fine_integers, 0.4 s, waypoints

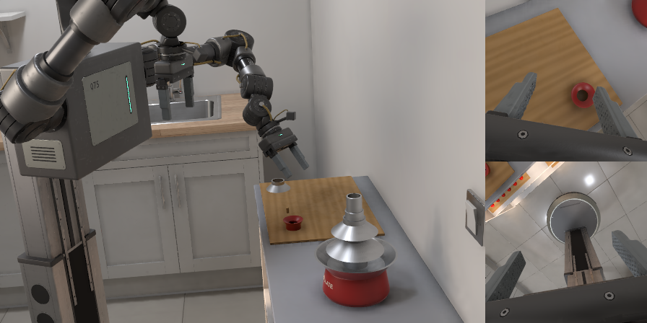R 317 4 431, 0 0 -100, 0 -100 0, 110. L 496 341 166, 61 -21 -76, -32 -95 0, 72. Base. Camera 1035 -1312 791, -37 87 -32, 93 37 -7
31698,447,43120,-31411,18,16,11000,49614,34098,16627,28112,-4646,10259,7220,0,0,0

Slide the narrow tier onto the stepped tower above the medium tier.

31696,409,43126,-31414,18,5,11000,41840,46852,13824,28539,-3442,10423,7220,11,0,-5
